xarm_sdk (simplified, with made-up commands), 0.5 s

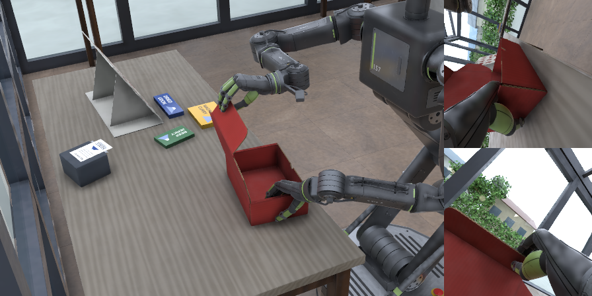R 587 -55 274, 76 -10 -65, 64 -7 76, 0, tips 14 37 124, 20 52 124, 4 51 125, -13 52 121, -27 54 109. L 523 133 17, 52 -15 -84, 9 99 -13, 7, tips 9 -31 124, 20 -53 123, 4 -53 125, -12 -60 121, -28 -57 109. Base. Camera 1036 1166 975, -28 -80 -54, -93 37 -7
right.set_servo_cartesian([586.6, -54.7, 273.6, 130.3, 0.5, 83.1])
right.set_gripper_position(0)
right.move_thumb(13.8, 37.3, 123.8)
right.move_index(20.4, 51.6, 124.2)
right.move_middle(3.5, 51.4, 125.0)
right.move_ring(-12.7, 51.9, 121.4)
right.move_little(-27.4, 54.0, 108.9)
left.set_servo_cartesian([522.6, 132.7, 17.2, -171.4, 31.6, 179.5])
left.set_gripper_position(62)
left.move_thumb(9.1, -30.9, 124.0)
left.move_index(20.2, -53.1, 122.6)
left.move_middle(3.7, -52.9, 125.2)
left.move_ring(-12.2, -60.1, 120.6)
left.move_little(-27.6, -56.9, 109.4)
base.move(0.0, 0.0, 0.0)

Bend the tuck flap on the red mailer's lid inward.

right.set_servo_cartesian([558.8, -51.0, 322.5, 134.0, 0.3, 82.7])
right.set_gripper_position(490)
right.move_thumb(14.8, 8.6, 123.9)
right.move_index(20.5, 80.1, 125.2)
right.move_middle(4.5, 81.3, 124.9)
right.move_ring(-12.7, 84.4, 121.4)
right.move_little(-27.4, 80.3, 110.1)
left.set_servo_cartesian([520.2, 132.0, 36.7, -171.0, 31.8, 179.2])
left.set_gripper_position(614)
left.move_thumb(14.8, -0.5, 123.7)
left.move_index(20.7, -87.1, 125.7)
left.move_middle(3.7, -86.6, 125.2)
left.move_ring(-12.2, -86.1, 122.3)
left.move_little(-28.1, -86.6, 110.1)
